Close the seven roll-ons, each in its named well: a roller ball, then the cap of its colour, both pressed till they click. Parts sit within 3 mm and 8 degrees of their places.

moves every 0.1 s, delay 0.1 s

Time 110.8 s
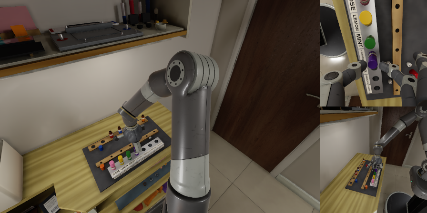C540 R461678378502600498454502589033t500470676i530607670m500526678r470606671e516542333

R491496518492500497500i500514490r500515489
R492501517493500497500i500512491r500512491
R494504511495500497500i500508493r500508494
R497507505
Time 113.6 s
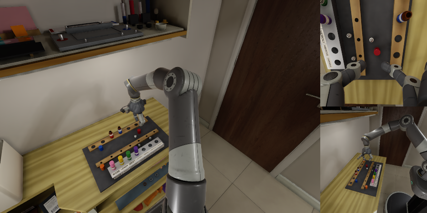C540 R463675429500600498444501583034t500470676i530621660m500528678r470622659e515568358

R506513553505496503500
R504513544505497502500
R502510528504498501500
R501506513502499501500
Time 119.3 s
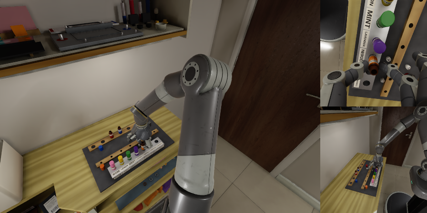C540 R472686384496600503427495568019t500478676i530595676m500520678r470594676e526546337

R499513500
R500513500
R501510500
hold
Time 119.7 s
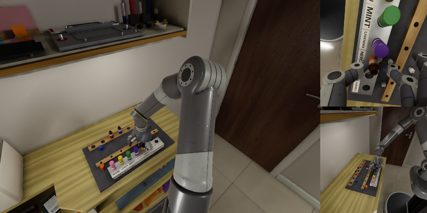C540 R472691384497600503427496568019t500478676i530595676m500520678r470594676e525548340

R500501499
hold
hold
R500500501t500507498i500499500m500489497
R500501501t500502499i500499500m500496499
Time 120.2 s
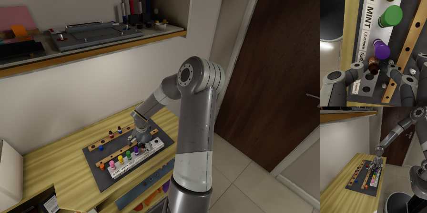C540 R472691384497600503427496568019t500478676i530595676m500520678r470594676e525548340

R500500500t500499500i500501500m500501500
R500498500t500498500i500501500m500502500
R500493500t500497500m500503500e506498497
R500485500t500496500m500504500
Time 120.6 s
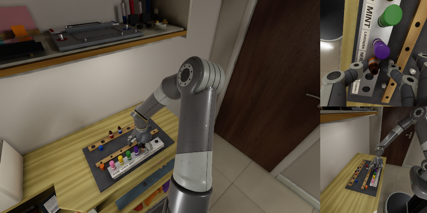C540 R472691384497600503427496568023t500476676i530595676m500522678r470594676e526548340

R501475499t500495500i500514492m500504500r500514492
R500468500500499500500i500520489r500520489
R498472502500494500500t500498500i500520488r500520488
R497482505500487500500i500514490m500501500r500516489
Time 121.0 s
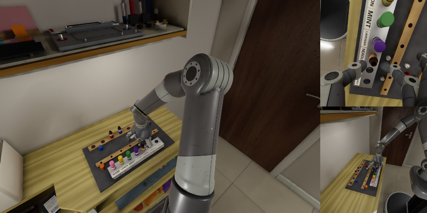C540 R472679385496600503425495566032t500471676i530611668m500526678r470610668e528543333

R494492508499475500500i500510492r500511492
R491498511499465501500r500507494
R491500514500460501500i500504497e513518519
R490502514501457500500r500502498e512520521
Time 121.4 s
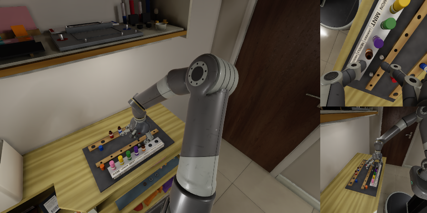C540 R469676388495600501405495530033t500471676i530624658m500527678r470623659e532548337

R489509514501457500500
R490517513500460501500i500502498
R493528510500468501500
R495534507500477500500
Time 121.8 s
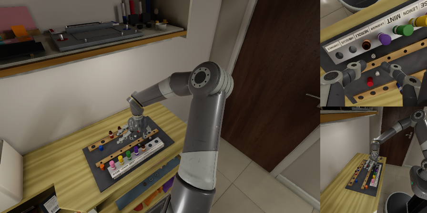C540 R465681394494600498405494469033t500471676i530623659m500527678r470624657e535559348

R496528504500488500500
R498518501
R501508499501500500500
R501502499
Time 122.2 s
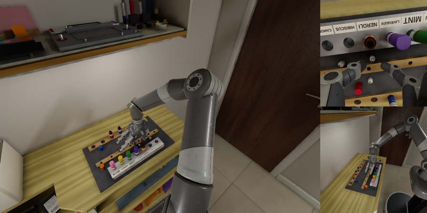C540 R464692395495600496411494454033t500471676i530623659m500527678r470624657e533564353

hold
hold
R500505500t500504500i500502498m500496500
R500510501t500504499i500501499m500495498r500499501
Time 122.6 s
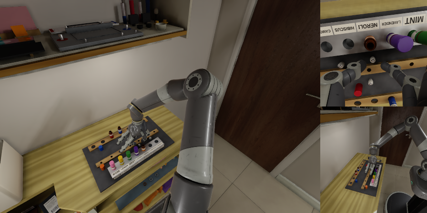C540 R464693395495600497411494454033t500471676i530623659m500527678r470624657e533565353

R499513501t500503500i500502498m500497500r500501500
R500514500t500503499i500502498m500495499r500499501
R500511499t500499500m500501500r500500499
R500507500t500500501i500504496m500501500e502506503
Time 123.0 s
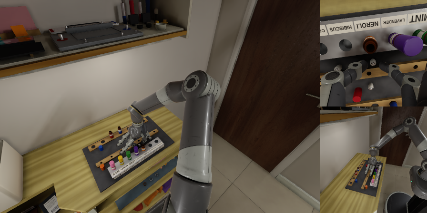C540 R464698396495600497411494454023t500475675i530622660m500521677r470623658e532568356

R500503500t500500501i500504496r500504496
Rr500505496
Ri500504496
hold
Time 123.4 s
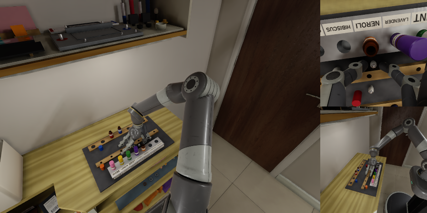C540 R464699396495600497411494454025t500475676i530622660m500523678r470623659e532568356

Rt500505500i500503497m500497501r500501499
Rt500506500m500496501
Rt500506499m500495500
Rt500506500m500494500
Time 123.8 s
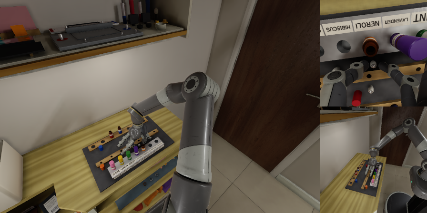C540 R464699396495600497411494454018t500479676i530621660m500520678r470625657e532568356

Rt500506500m500494500
Rt500505500m500495500
Rt500502499i500503497m500496498r500499501
Rt500505497i500500499m500491495r500495504
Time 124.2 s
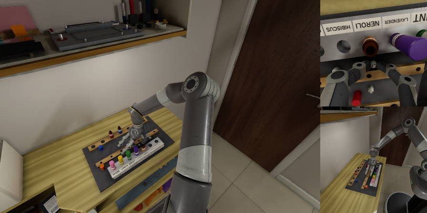C540 R463699396495600497411494454011t500483677i530621661m500517679r470625657e532568356

R500499500i500495504m500490495r500493506
R500494500t500507497i500493505m500490496r500493506
R500486500500501500500i500494504m500491497r500492506
R501474498500506500500i500497502r500492506
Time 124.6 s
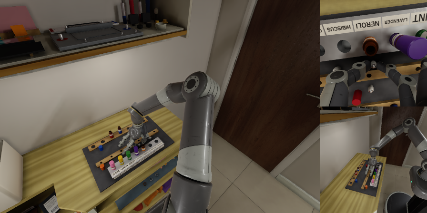C540 R464697396495600497411494454010t500483676i530610669m500516678r470618663e533567355

R503463496500513500500i500501500r500492506
R506459492500525500500r500492505
R509462489500535500500e504468470
R510472488499540500500i500499501r500496502
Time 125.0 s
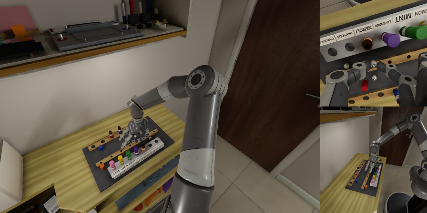C540 R465682393494600499402494481010t500483676i530608670m500516678r470607671e534553343

R510484488499542500500i500497502r500494503
R509493488499543500500
R509499487499542500500i500499500r500494503
R509503489499536500500r500495502
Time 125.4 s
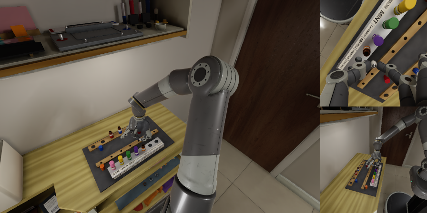C540 R470676387495600503414494551010t500483676i530605672m500516678r470600674e530544333

R507505492500528500500i500499501r500495502e492493491
R504505495500517500500i500495502r500496502e496497497
R502505497500507500500i500497502e498500501
R501503500500502500500
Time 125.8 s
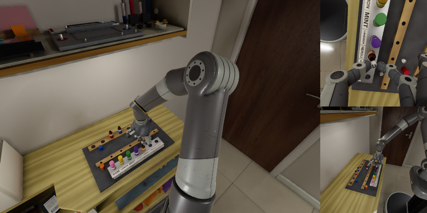C540 R472678385495600504432494573010t500483676i530602673m500516678r470595676e528542331

Ri500498501
Ri500499500
hold
R500501500500500500500i500499500
R500504499501500501500i500497501
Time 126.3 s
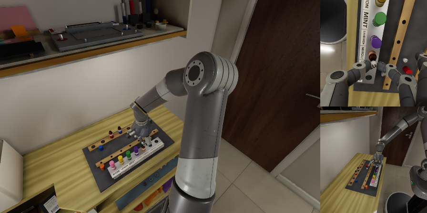C540 R472678385495600504432494573010t500483676i530601674m500516678r470595677e528542331

R500506499502500502500i500496502
R500507499i500496502
R500506499
R500505500
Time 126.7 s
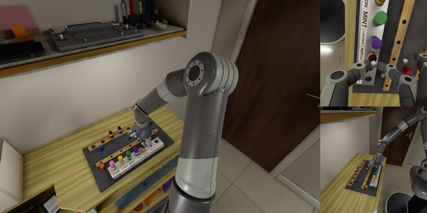C540 R472681384494600506433491573010t500483676i530596676m500516678r470595677e528543332

R500505500
R500505500
R500504500
hold
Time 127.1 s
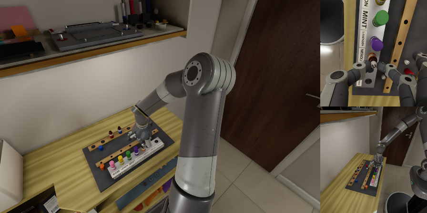C540 R472683384494600506433492573010t500483676i530596676m500516678r470595677e527544333

hold
hold
R500500500t500503499m500495499
R500501500t500501500m500499500
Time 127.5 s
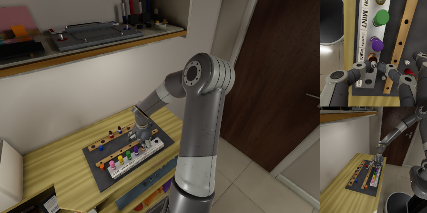C540 R472683384494600506433491573011t500483676i530596676m500516678r470595677e527544334

R500500500t500498500m500501500
R500498500t500497500m500503500
R500495500499500499500t500496500m500504500
R499492500498500498500t500493500i500508496m500506500r500509496
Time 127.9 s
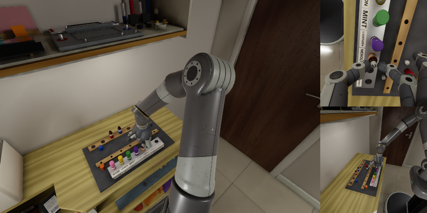C540 R472682384494600505433492573017t500480676i530596676m500519678r470595677e527543333

R498490502496500496500i500517490m500504500r500517491
R496489504493500494500i500520487r500521487
R492492510492500493500i500516489r500518487
R488497513493500493500i500513491r500512491
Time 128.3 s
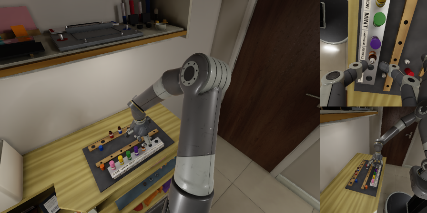C540 R470678387503600495432506573026t500474676i530618663m500523678r470618663e524546337

R488501512494500493500i500508494r500508493
R492504508495500495500i500504496
R497506503r500502498
R500508501500500499500i500502498r500503497
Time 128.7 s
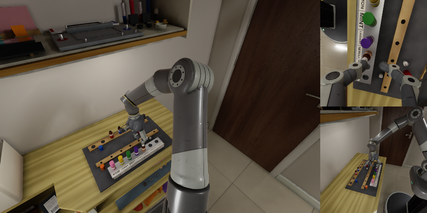C540 R467680390509599489433514573026t500474676i530621660m500523678r470620661e519551344

R500510500i500505496r500503497
R499514500r500505496
R500516500i500503497r500503497e503509508
R500518500e504509508
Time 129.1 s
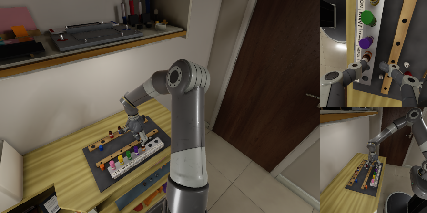C540 R467681391511599489433515573026t500474675i530625657m500523678r470621661e518553347

Rr500505496e503506505
R500517500t500501502r500505496
hold
Rt500501503r500503497
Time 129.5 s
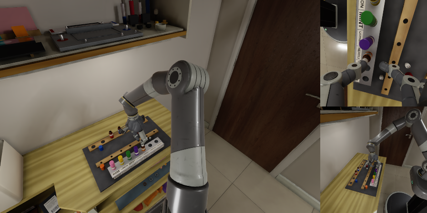C540 R466681391512599488433517573026t500474674i530625657m500523678r470623659e517554347

R501516500t500496504m500504500
R501510500
R501503500t500495504m500504500
R501489500t500495503
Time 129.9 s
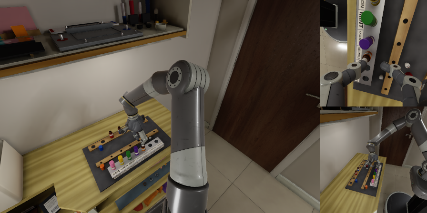C540 R467681390511599488433516573032t500472676i530625657m500527678r470624657e518553346

R500475499
R493472495502501502500t500499500
R484480489502503502500t500501498
R470492481503504503500
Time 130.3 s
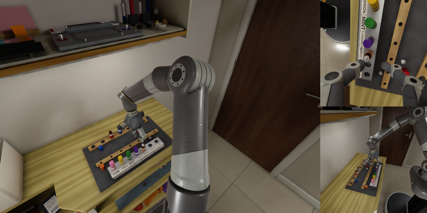C540 R464671388509599491434513574036t500469677i530625657m500528678r470624657e518547339

R458498474504505503500e486493493
R451500469504506503500
R449499468504506504500
R449500467505506504500
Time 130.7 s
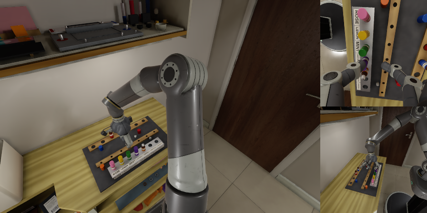C540 R443671375503600496441505580035t500470676i530625657m500528678r470624657e510544336

R449500467505506504500
R449501468505506504500e474499494
R453504470504506504500
R464515476503505503500
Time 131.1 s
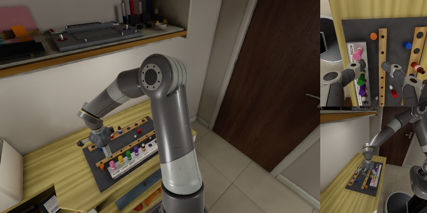C540 R421671361499600504448496586035t500470676i530625657m500528678r470624657e497543333

R476525485502503502500
R488534493501501502500
R497537499
R501530500
